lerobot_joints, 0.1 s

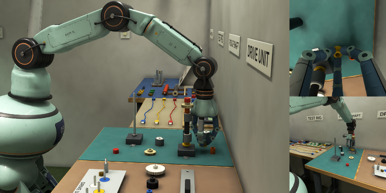R joints 23 56 61 3 55 32, 583 -255 837, 0 -1 -100, 56 -83 1, 13, tips 0 -13 146, 12 7 147, -14 8 147. Torso joints 275. Base. Camera 292 -1378 1230, 8 98 -20, 100 -8 0
{"j1.pos": 22.6, "j2.pos": 56.2, "j3.pos": 61.1, "j4.pos": 3.0, "j5.pos": 55.1, "j6.pos": 32.1, "grip.pos": 9, "thumb_x.pos": 0.0, "thumb_y.pos": -13.4, "thumb_z.pos": 145.9, "index_x.pos": 11.8, "index_y.pos": 7.5, "index_z.pos": 146.8, "middle_x.pos": -14.4, "middle_y.pos": 7.8, "middle_z.pos": 146.7, "t1.pos": 274.6, "forward.pos": 0.0, "left.pos": 0.0, "turn_left.pos": 0.0}

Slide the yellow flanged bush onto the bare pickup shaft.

{"j1.pos": 22.9, "j2.pos": 52.0, "j3.pos": 60.9, "j4.pos": 3.3, "j5.pos": 59.8, "j6.pos": 27.1, "grip.pos": 0, "thumb_x.pos": 0.0, "thumb_y.pos": -5.8, "thumb_z.pos": 142.1, "index_x.pos": 0.1, "index_y.pos": 0.4, "index_z.pos": 140.2, "middle_x.pos": -2.6, "middle_y.pos": 1.6, "middle_z.pos": 140.4, "t1.pos": 274.7, "forward.pos": 0.0, "left.pos": 0.0, "turn_left.pos": 0.0}
